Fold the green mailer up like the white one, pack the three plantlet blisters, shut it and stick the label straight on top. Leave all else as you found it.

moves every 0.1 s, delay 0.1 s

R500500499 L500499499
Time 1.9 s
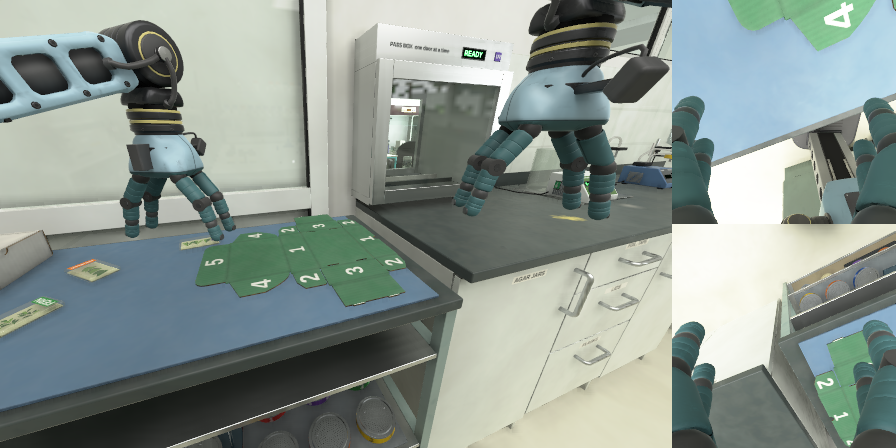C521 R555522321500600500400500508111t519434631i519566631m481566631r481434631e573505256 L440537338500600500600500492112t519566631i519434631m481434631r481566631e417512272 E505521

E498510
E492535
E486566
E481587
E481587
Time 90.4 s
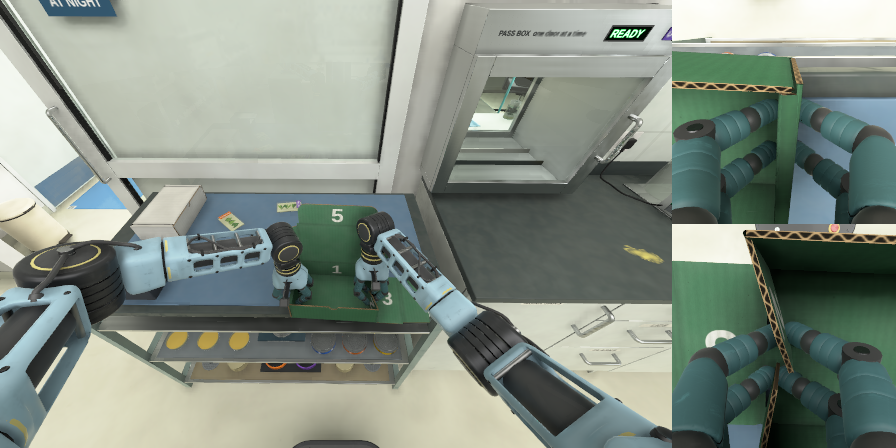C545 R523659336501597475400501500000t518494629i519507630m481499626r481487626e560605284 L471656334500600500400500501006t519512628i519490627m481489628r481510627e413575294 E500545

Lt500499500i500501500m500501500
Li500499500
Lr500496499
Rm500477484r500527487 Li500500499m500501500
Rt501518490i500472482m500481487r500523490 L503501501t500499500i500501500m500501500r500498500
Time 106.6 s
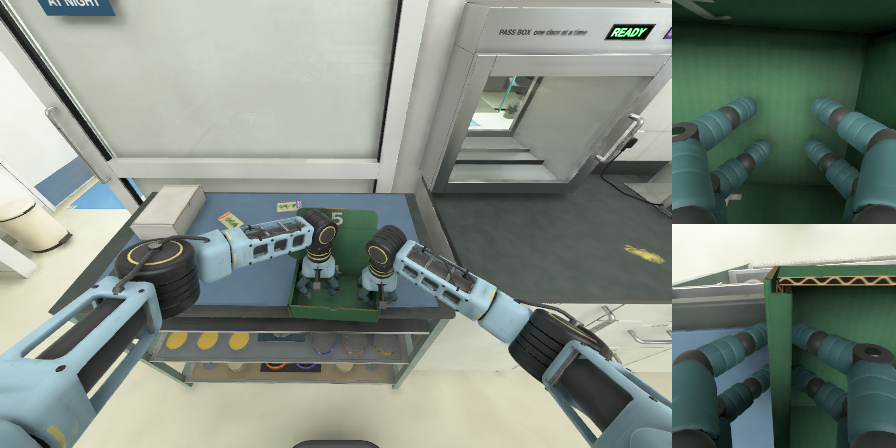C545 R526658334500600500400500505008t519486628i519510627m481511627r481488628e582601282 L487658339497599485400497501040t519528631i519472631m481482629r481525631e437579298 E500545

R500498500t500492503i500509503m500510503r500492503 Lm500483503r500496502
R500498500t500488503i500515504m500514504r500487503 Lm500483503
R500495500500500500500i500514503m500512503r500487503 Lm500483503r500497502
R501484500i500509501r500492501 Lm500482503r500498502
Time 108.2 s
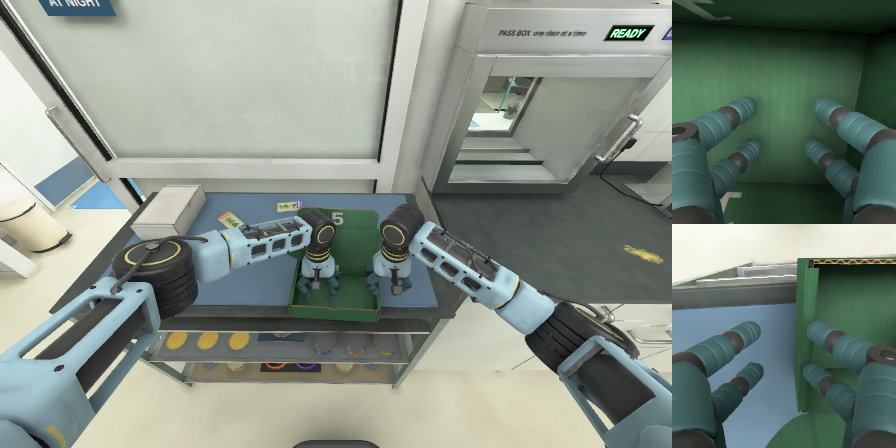C545 R532643335499600501400499505033t519475631i519525631m481524630r481475631e588597283 L488658340499599485400499501040t519528631i519472631m481474630r481525631e437579299 E500545

R506490501499503501500 Lm500474502r500505503
R513486503496513509500i500501501m500503501 Lr500506503
R520484504494525517500t500501500i500499500m500499500r500501500 Lm500473502
R526486504491534524500t500505498i500493498m500493498r500507498 Lr500507502
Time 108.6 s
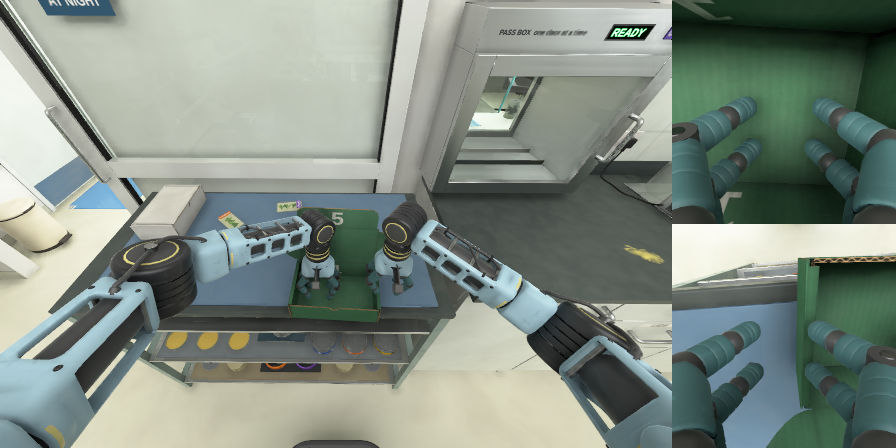C545 R532641335497600500400497508034t519475631i519525631m481525631r481475631e588596282 L488658340499599485400499501040t519528631i519472631m481474631r481525631e436579298 E500545

R530488504490539528500t500501500i500498500m500499500r500501500 Lm500473501
R531489505489541529500t500501500i500498500m500498500r500502500 Lm500472501r500508502
R531489506488542529500t500507498i500489497m500489497r500511497
R529489511485541529500t500504500i500496500m500496500r500504500
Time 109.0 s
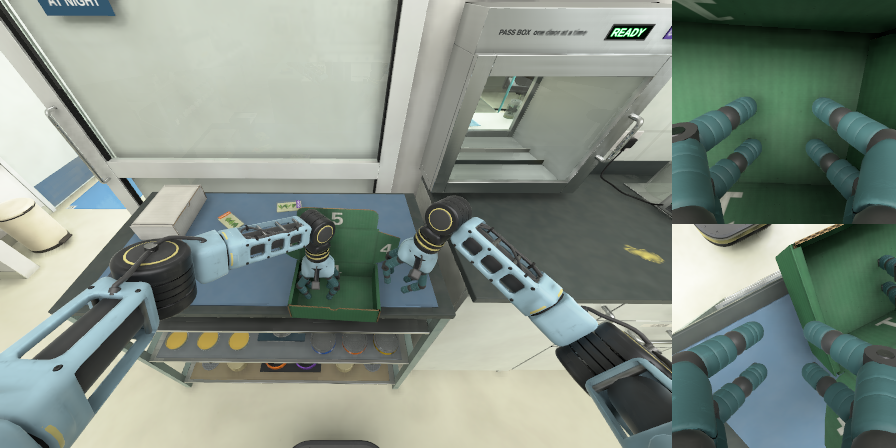C545 R540636336468595496416474547028t519477631i519522631m481523631r481478631e597598274 L488658340499599485400500501040t519528631i519472631m481474631r481526631e436579298 E500545

R527489517482540529500t500503501i500497501m500497501r500503501 Lm500471501r500508503
R523489524478539529500t500501502i500499502m500499502r500501502
R521489529474539529500t500503501i500497501m500497501r500503501 Lm500470501
R519488531472538529500t500505500i500496500m500496500r500504500 Lr500508503
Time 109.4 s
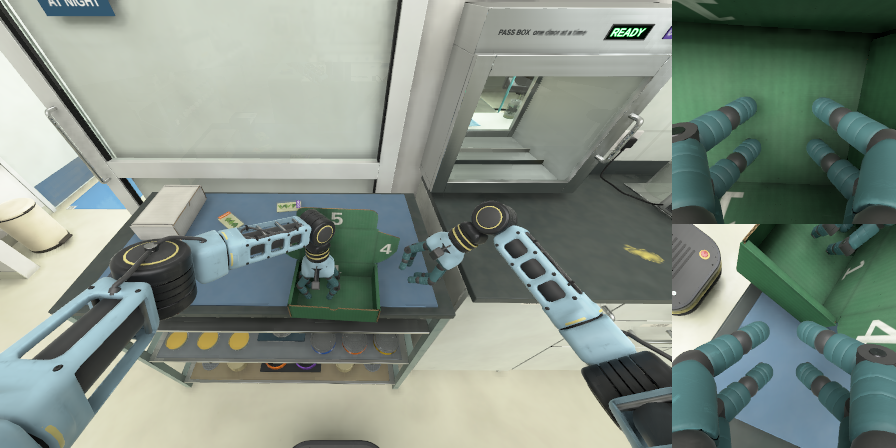C545 R548632340439579501456465583018t519482631i519517631m481517631r481483631e601600267 L488658340499599485400500501040t519528631i519472631m481473631r481527631e436579298 E500545

R517489529474534527500t500508497i500489496m500490496r500510496
R512493520482524519500t500502500i500499500m500499500r500501500
R506497511i500501501m500500501r500499501 Lr500509503
hold
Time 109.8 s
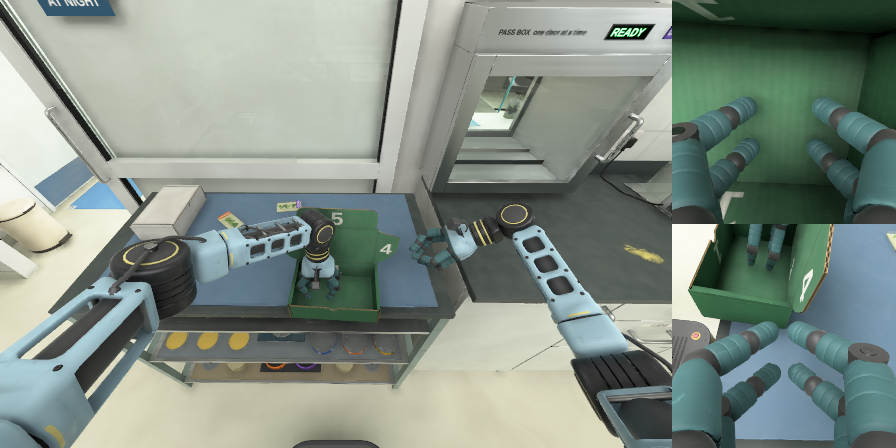C545 R553628349420559508499486599005t519489630i519510630m481511629r481490629e598601269 L488658339499599485400500501040t519528631i519472631m481472631r481527631e436579298 E500545

Rm500501501 Lm500472501
Lr500509502
hold
Lr500510502
hold
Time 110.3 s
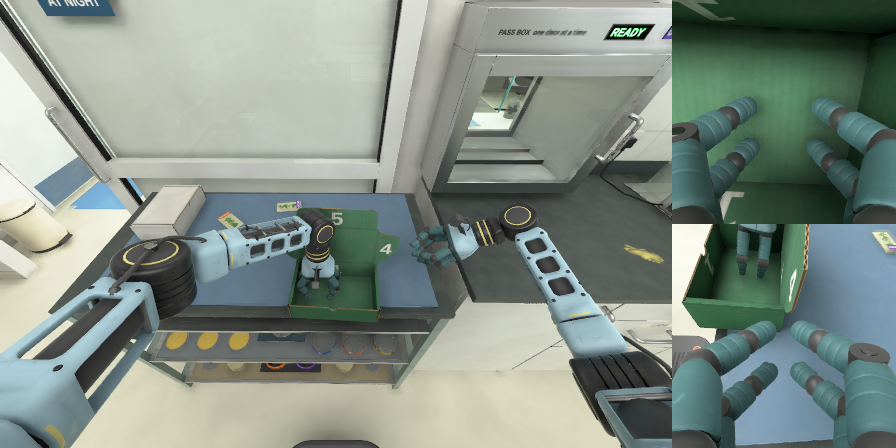C545 R553628350419557510504488599010t519487631i519513631m481513631r481487631e598602269 L488658340500599485400500501040t519528631i519472631m481472631r481527631e436579298 E500545

R500500499
R500500498
hold
hold
Lr500511502
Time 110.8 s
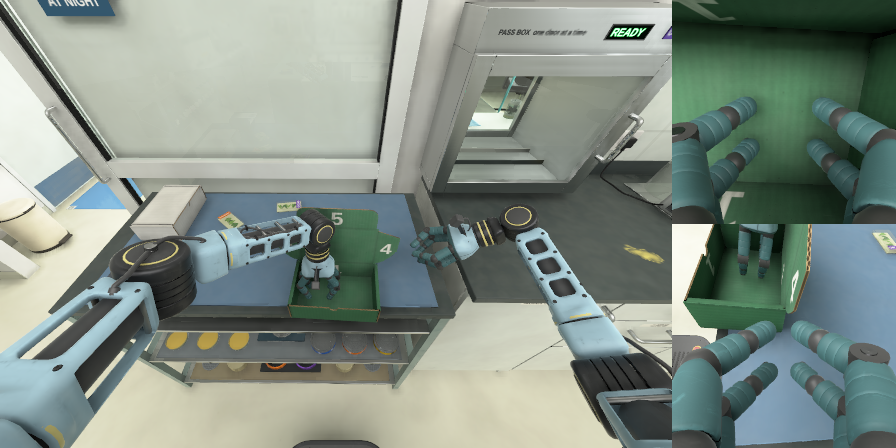C545 R553628350419557510504488599010t519487631i519513631m481513631r481487631e598602268 L488658340500599485400500501040t519528631i519472631m481472631r481527631e435579298 E500545

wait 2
R494500522494504508500
R485499540489507514500 Lr500511503
R470498541489507514500
R460499526
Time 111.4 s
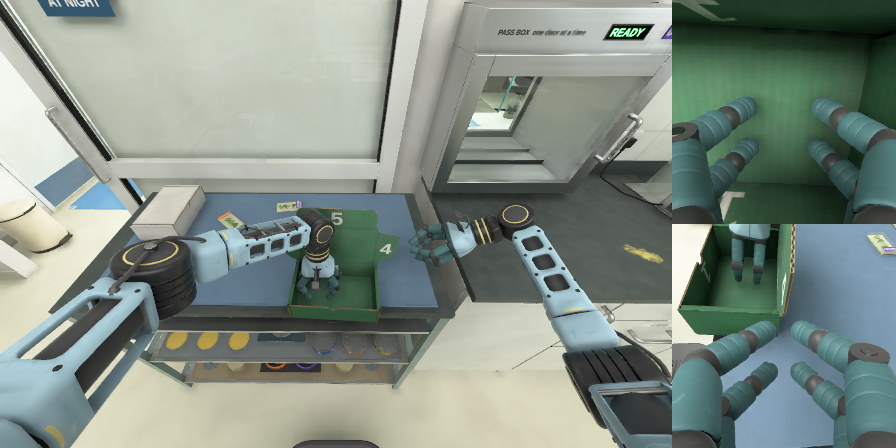C545 R552627354415552510507493599010t519487631i519513631m481513631r481487631e594601273 L488658340500599485400500501040t519528631i519472631m481471631r481529631e435579299 E500545

R464499504497502506500 Lm500475500
R476499489500500506500t500498500i500502500m500503500r500498500 Lm500477500r500506502
R486499484501499508500 Lr500504502
R489500486501498508500t500493500i500505500m500505500r500495500 Lm500479500r500503501
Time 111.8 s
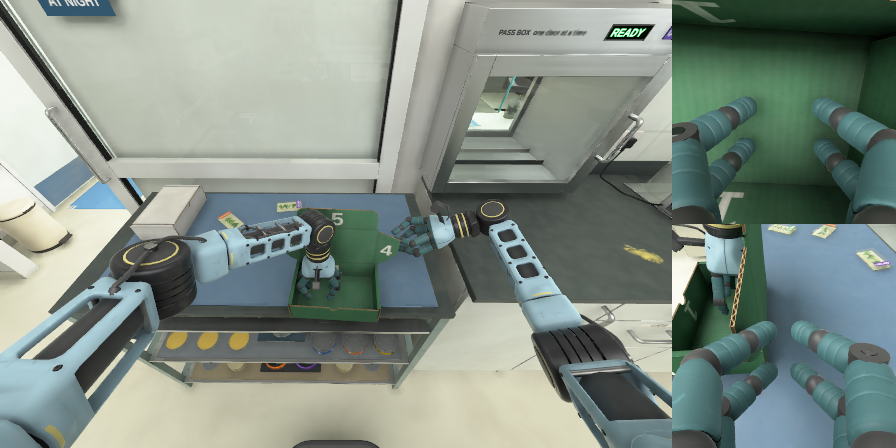C545 R541626359411545510511500599010t519487631i519513631m481513631r481487631e588602278 L488658339500599485400500500040t519528631i519472631m481468632r481533632e436579298 E500545

R487500490501497509500t500492500m500504500r500495500 Lm500479501r500501501
R485500493501496509500t500491500i500505500m500504500r500495500 Lm500480501r500500501
R483500494501496509500t500490500i500505500m500505500r500495500 Lr500499501
R481500495500496509500t500489501i500506500m500506500r500494500 Lm500481501r500498501
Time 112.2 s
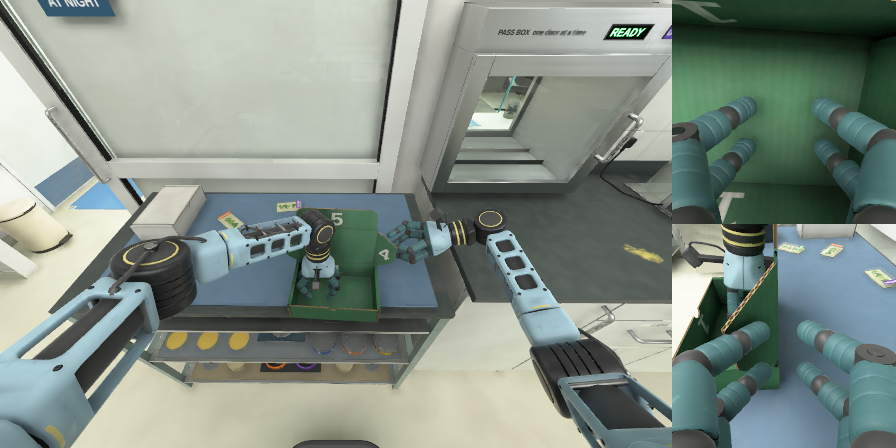C545 R537626355407536508508500600020t518481630i519518631m481518631r481482631e587605274 L488658339500599485400500500040t519528631i519472631m481469631r481533632e435579298 E500545

R478500495500497509500t500488501i500506500m500506500r500494500 Lm500482501r500497501
R475500496500498508500t501488501i500506500m500506500r500494500 Lm500483502r500496501
R473500498500499506500t501490501 Lr500495501
R473501500t501494501i500501500m500501500r500499500e492505499 Lm500484502r500493501
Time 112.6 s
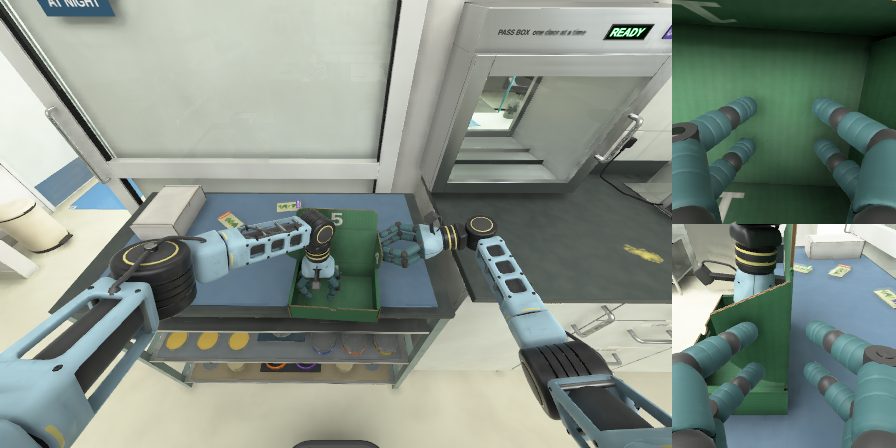C545 R531626353404527504505500600037t518472631i519525632m481525631r481475631e583607274 L488658339500599485400500500040t519528631i519472631m481469631r481533632e435579298 E500545

R475501503t500498501e492502501 Lm500485502r500492501
R478502504t500502500i500497500m500497500r500503500 Lr500491501
R482501505t500509500 Lm500486502
R486502505t500505499i500491498m500492498r500508498 Lm500487502r500490500
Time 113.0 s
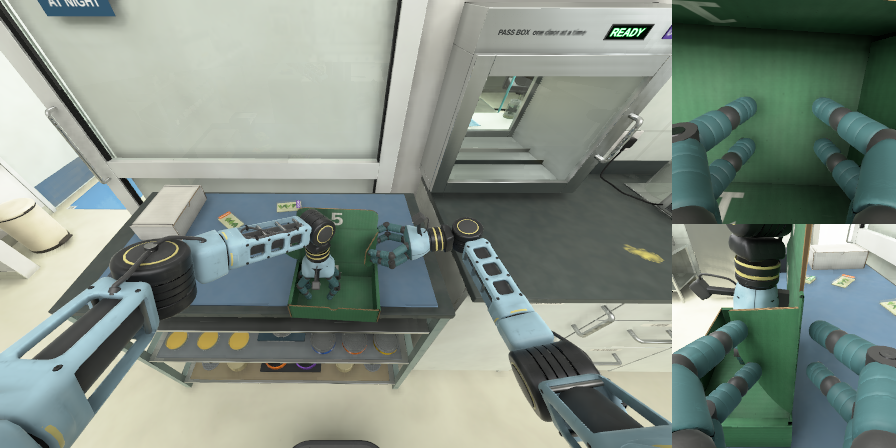C545 R523625352403524504504500600043t519467632i519526632m481526631r481474631e581608275 L488658339500599485400500500040t519528631i519472631m481468632r481533632e436579299 E500545

R489501505t500503499i500491498m500492498r500508498 Lm500488502r500489500
R492502505t500505498i500489497m500489497r500511497 Lm500489502r500488499
R494501505t500505499 Lm500490502r500487499
R495502504i500494499 Lm500491502
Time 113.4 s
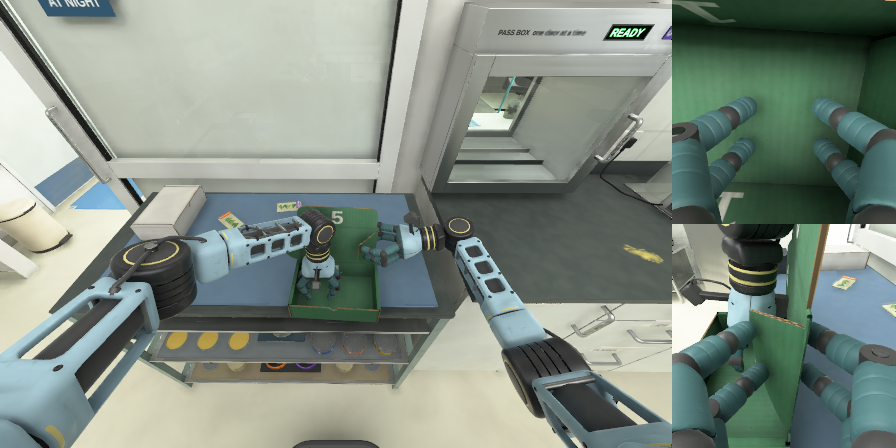C545 R519625353403524504504500600028t519473630i519517630m481517630r481481630e579608276 L488658339499599485400500500040t519528631i519472631m481468632r481532632e436579299 E500545

R496501503t500504500i500494499m500495499r500508498 Lr500486499
R497501503t500504500i500493498m500494499r500510498 Lm500492502r500485498
Rt500505499i500492497m500493498r500511497 Lm500493502r500484498
R499501502t500506499i500491497m500492498r500512497 Lm500494502r500483498
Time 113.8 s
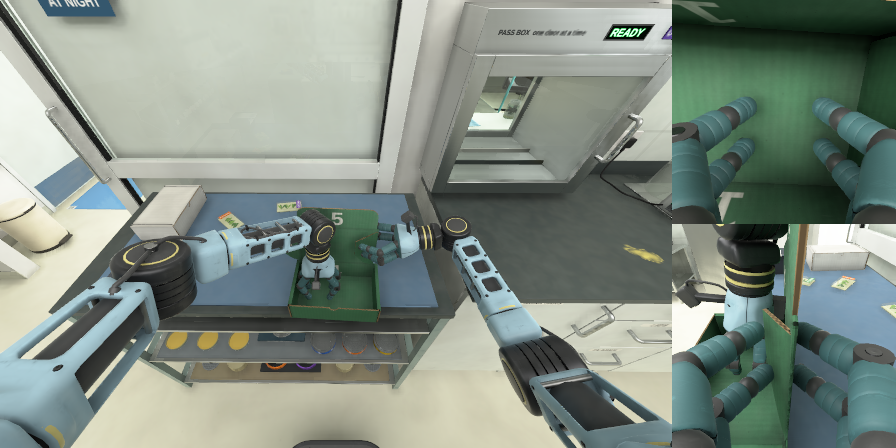C545 R518626354403524504504500600016t519479630i519512629m481511628r481485629e578608276 L488658339499599485400500500040t519528631i519472631m481468632r481532632e436579299 E500545

Rt500506499i500490497m500491498r500512496 Lm500495502r500483498
Rt500505499i500490497m500491497r500511496 Lr500482497
Rt500504499i500489496m500490496r500513495 Lm500496502r500481497
Rt500503499i500489495m500490495r500514494 Lm500497502r500482497
